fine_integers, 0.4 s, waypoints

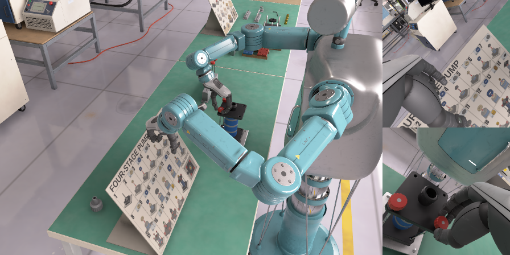R 423 -17 989, 1 -1 -100, -97 22 -1, 18, tips 14 31 124, 24 65 125, 6 63 125. L 506 386 1107, -5 -13 -99, -94 34 0, 44, tips 15 -6 124, 15 -87 125, 6 -44 74. Base. Camera 191 1106 1783, 24 -75 -62, -95 -30 0
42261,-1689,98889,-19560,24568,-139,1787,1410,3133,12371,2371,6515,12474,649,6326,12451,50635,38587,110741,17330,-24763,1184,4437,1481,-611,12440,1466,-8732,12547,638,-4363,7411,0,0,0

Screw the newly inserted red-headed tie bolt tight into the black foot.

42322,-1879,98889,-6272,30766,-3,158,1723,4772,11871,2283,5711,12294,553,5723,12161,50546,38586,110834,17335,-24765,1176,4395,1478,-620,12441,1468,-8750,12547,639,-4341,7374,-5,-3,-3
